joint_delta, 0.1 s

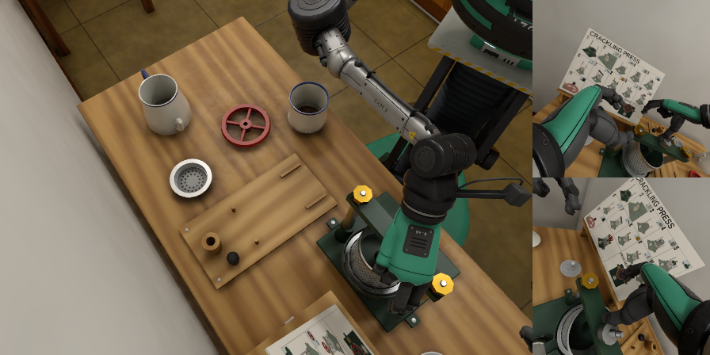R joints 81 19 -73 86 51 -75 45, 565 45 263, 0 0 -100, 94 35 0, 80, tips 24 1 125, 24 96 126, 6 96 125, -10 41 66, -21 39 60. L joints 23 71 -21 111 100 -30 46, 528 211 322, 15 -89 -42, -99 -17 0, 53, tips 14 -13 125, 23 -80 126, 6 -81 126, -10 -40 66, -21 -39 60. Torso joints 311. Base. Camera 791 -36 917, -33 -27 -91, -58 81 -3

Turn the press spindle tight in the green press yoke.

R493530506524505501489499t486500499i500500500m500500500l500500500 L501501499503496501505500 B500500500
